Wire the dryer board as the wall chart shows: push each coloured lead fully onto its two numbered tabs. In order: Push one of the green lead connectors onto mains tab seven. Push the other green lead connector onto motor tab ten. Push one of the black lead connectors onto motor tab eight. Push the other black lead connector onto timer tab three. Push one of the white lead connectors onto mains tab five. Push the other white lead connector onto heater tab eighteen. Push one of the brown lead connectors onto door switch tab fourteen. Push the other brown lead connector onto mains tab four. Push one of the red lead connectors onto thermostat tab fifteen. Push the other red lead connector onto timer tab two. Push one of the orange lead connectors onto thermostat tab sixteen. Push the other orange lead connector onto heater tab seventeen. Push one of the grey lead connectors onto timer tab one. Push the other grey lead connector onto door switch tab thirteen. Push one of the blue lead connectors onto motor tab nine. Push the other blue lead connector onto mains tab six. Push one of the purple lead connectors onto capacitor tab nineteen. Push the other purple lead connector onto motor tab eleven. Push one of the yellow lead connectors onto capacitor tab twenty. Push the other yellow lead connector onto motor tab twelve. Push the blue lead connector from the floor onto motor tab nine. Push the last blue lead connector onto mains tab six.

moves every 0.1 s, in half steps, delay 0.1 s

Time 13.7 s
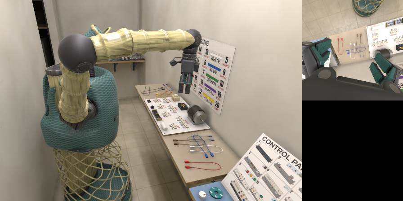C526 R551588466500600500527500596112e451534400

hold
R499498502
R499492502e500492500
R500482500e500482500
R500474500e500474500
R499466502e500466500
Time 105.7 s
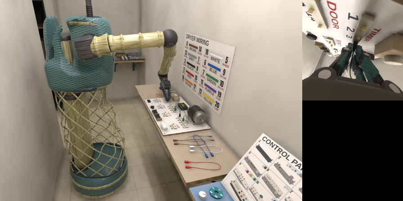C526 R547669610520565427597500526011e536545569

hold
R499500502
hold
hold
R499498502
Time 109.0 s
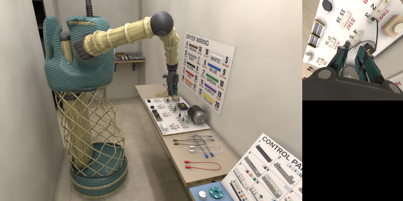C526 R553648581509599490580499561026e520518499

R532510366501470503500
R531510367500470500500
R530510369500468500500e434522404
R529508371499468502500e433528408
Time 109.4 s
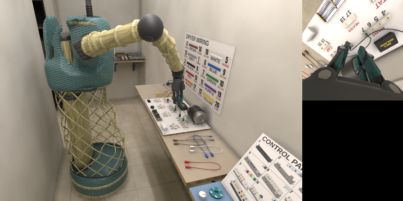C526 R560650552509599493563499577026e506521475

R529508367499468502500e431526416
R531508367501468503500
R531510367501468503500
R530510369499470502500
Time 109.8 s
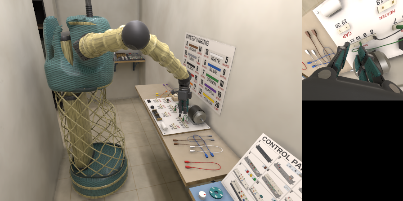C526 R566652523509600497543499590026e492527457

R529508371499470502500
R530508369499468502500
R530510369499468502500
R529516371499468502500e466542468
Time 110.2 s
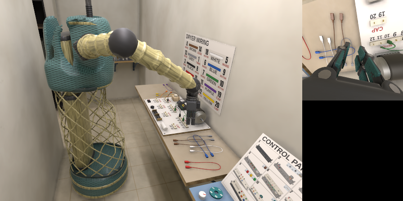C526 R573654494507600499521499598026e480533446

R526530383497466501500e476548475
R518556418498468499500
R512572457498474499500
R506560487498482499500
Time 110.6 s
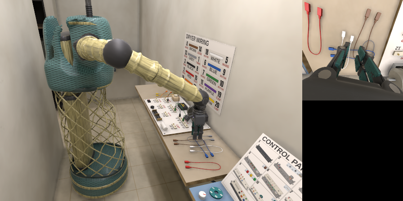C526 R577664472506600501497499600026e475542441

R501534503498490499500
R499512506
R498502506
hold
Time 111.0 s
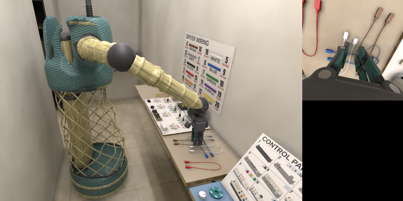C526 R578671471506600501491500600026e478546442

hold
hold
hold
R500496504
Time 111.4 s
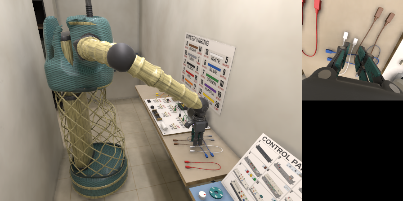C526 R578671471506600501491500600026e478546442

hold
hold
R499500502
hold
hold
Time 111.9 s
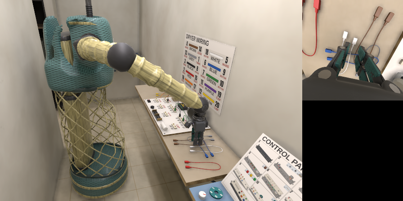C526 R578671472506600501491500600026e478546442

R499502502
R500506500500502500500
R502510501
R502510501500502500500
R502508501500504500500
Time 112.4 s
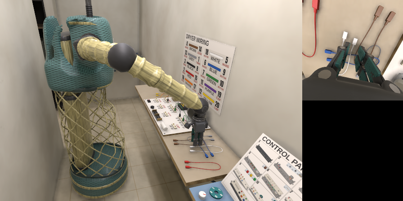C526 R578672471506600501492500600026e479547443

R502508501
R502510501498502499500
R503510499498502499500
R503510499500502500500
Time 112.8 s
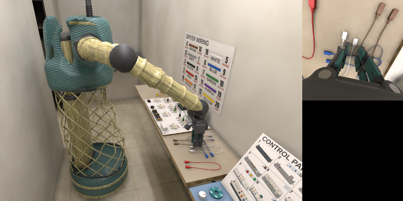C526 R578675471506600500494500600026e480547443

R502510501501502498500
R499510502
R499508502
R499506502
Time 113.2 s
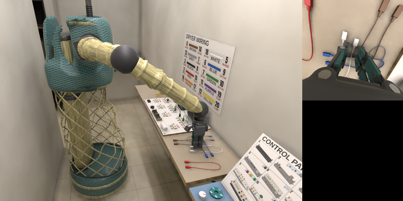C526 R579677471507600501495500600026e481549444

R499506502
R499506502
R499506502
R499506502
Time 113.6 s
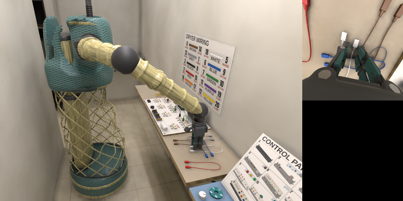C526 R579679471507600500495500600026e482549444

R499498502
hold
hold
hold
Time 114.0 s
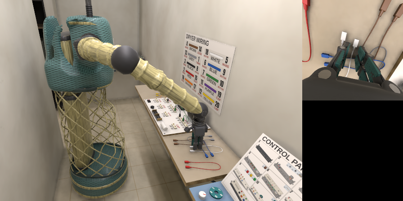C526 R579679471507600501495500600026e482549444

hold
hold
R501502498499500502487
R501504498499500502484
hold
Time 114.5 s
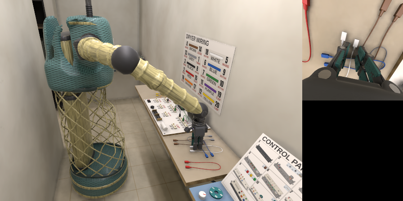C526 R579679471507600500495500600026e482549444

hold
R500502500500500500497
hold
hold
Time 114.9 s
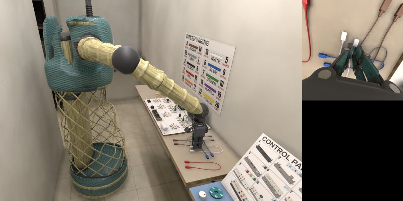C526 R579679471506600501495500600011e482550445

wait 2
R499490497
R499478497498500504500
R500454500499502506500
R504432502499504508500
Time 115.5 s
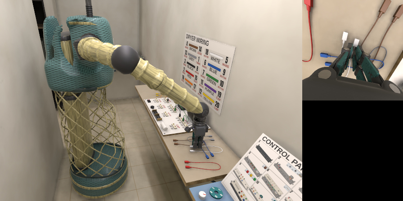C526 R579677470505600500495500600011e482549444

R509406493499506508500
R515392489499510506500
R522384485500514504500
R525382482499516502500
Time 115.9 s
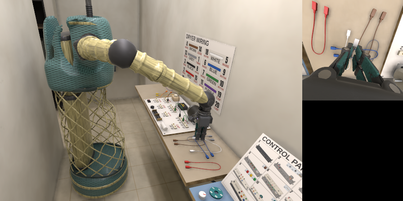C526 R581659469500600500500500600011e479542443

R528380481500518500500
R527378483500518500500
R525378482499520502500
R523382482499526502500
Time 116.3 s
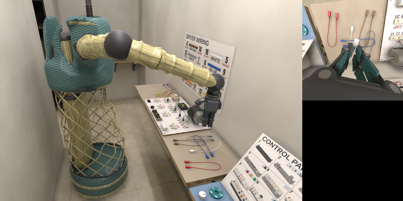C526 R586633465500600500513500599011e475533443

R522382485499546502500
R517382490500568500500
R511394496500588500500
R503412497499598502500
